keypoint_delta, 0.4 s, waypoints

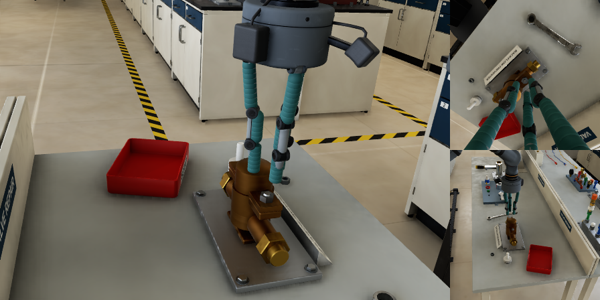R 72 256 515, -1 100 1, 29 1 -96, 25. Camera 396, 2 42 91, 100 -6 0

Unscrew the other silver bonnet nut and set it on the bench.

R500539501502499495499499504
